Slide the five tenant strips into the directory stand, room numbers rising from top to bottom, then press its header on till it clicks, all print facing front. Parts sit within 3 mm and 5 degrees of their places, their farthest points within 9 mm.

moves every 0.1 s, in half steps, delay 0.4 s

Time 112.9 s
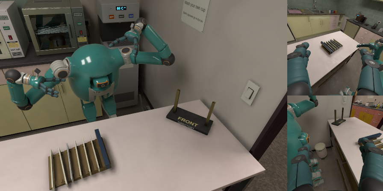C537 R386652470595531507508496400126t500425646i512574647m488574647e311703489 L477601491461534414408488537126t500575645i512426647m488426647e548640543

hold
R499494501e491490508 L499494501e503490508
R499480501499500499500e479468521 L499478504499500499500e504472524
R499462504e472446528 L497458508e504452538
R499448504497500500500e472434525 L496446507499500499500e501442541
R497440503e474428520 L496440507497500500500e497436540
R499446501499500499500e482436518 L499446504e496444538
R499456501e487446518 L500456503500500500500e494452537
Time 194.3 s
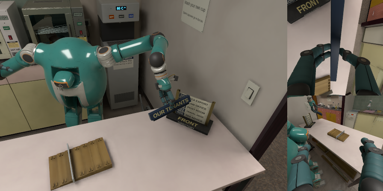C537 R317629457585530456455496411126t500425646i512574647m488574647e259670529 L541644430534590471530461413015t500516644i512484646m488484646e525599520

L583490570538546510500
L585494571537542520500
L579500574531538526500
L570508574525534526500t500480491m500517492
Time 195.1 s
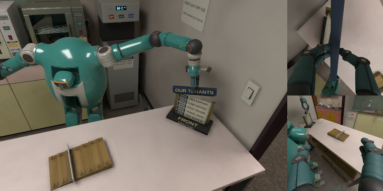C537 R317629457585530456455496411126t500425646i512574647m488574647e259670529 L575640461514599494461500408015t500516644i512484646m488484646e524599524

L510510513500504500500
hold
hold
hold
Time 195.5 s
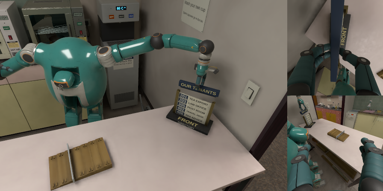C537 R317629457585530456455496411126t500425646i512574647m488574647e259670529 L585645471505600499449502414015t500516644i512484646m488484646e525600519

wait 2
L500500500
L499500499
L493502490
L489504480
L486506475501502501500
L486506477
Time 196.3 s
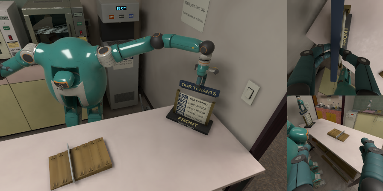C537 R317629457585530456455496411126t500425646i512574647m488574647e259670529 L585646472505600499449502414015t500516644i512484646m488484646e525600519

L492510486
L496514496
L496514501
L493508504499500501500
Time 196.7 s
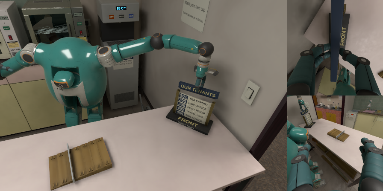C537 R317629457585530456455496411126t500425646i512574647m488574647e259670529 L583647469505600499448502415015t500516644i512484646m488484646e525600518

L494508503
L500508503503500503500
L503510500503500506500
L503510497503500506500
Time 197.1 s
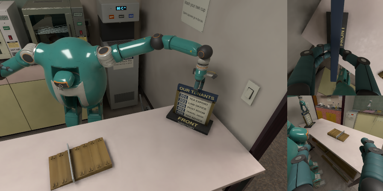C537 R317629457585530456455496411126t500425646i512574647m488574647e259670529 L582649467505600500448502415015t500516644i512484646m488484646e525600518

L501506499
L500504500501500501500
hold
hold
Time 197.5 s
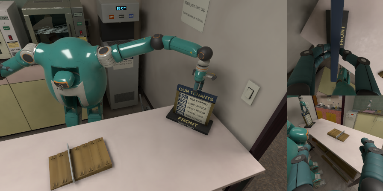C537 R317629457585530456455496411126t500425646i512574647m488574647e259670529 L582651467502600500448501415015t500516644i512484646m488484646e525601517

Lt500490496i500509497m500509497
Lt500501500i500501500m500501500
Lt500501500i500499500m500499500
Lt500502500i500497500m500497500
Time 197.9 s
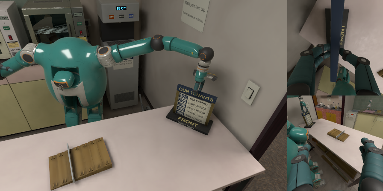C537 R316629457585530456455496411126t500425646i512574647m488574647e259670529 L582652467500600501448501415016t500517644i512483646m488483646e526601515

Lt500502500
hold
Li500499500
L500500500t500502500i500499500m500499500
L500494500i500499500
L500484500t500502501m500499501
L500472500m500499501
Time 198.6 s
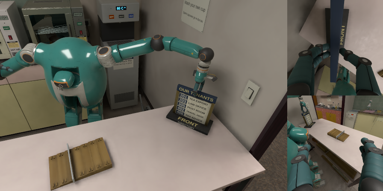C537 R317629457585530456455496411126t500425646i512574647m488574647e259670529 L582652467500600501448501415022t500520645i512480646m488480646e526601515

L500464500i500499501
L506468509t500501500i500499500
L514482523
L517498526
L511512520
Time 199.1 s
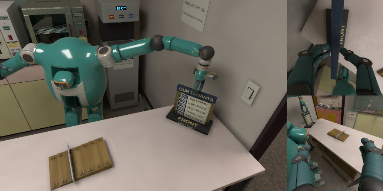C537 R317629457585530456455496411126t500425646i512574647m488574647e259670529 L582649467500600501448501415025t500522645i512479646m488479647e526601515

L504516507
L501516501
L501518501
L503522503
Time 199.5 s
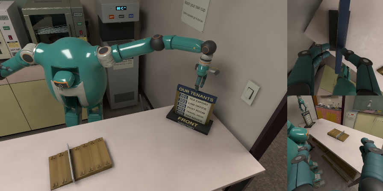C537 R317629457585530456455496411126t500425646i512574647m488574647e259670529 L584645471500600501448501415027t500523645i512479646m488479647e526601515

L503524503t500502502
Lt500503503
hold
L506522506507500499500t500505504
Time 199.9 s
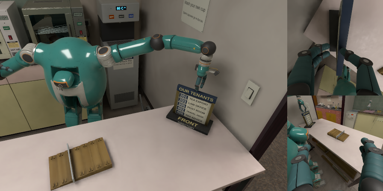C537 R316629457585530456455497411126t500425646i512574647m488574647e259670529 L584646472500600499448500415025t500521644i512479646m488479647e526601516

Lt500505504
Lt500506504
L504526504
L503532503
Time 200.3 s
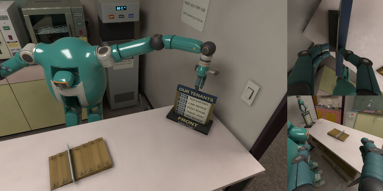C537 R316629457585530456455497411126t500425646i512574647m488574647e259670529 L584647471500600498448498415024t500520644i512479646m488479647e526601516

L503534506t500507504
hold
Lt500509504
hold
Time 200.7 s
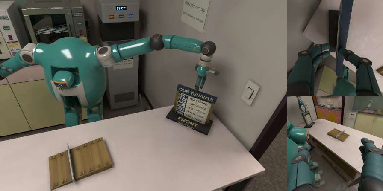C537 R316629457585530456455497411126t500425646i512574647m488574647e259670529 L584646471500600498448498414024t500520645i512479646m488479647e526601516

Lt500510505
L504526504t500519504i500492500m500492500
L504514504t500531502i500483500m500483500
L499494499510502496500t500535501i500483501m500483500
L486470486510502493500t500535499i500488500
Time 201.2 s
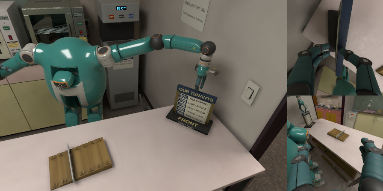C537 R316629457585530456455497411126t500425646i512574647m488574647e259670529 L584647471500600497448497414024t500520644i512479646m488479647e526601516

L472460474511502486500t500510499
L452472463516500479500t500491500e500498514
L441488457518500473500t500486500
L439494450518500473500t500489500m500499500
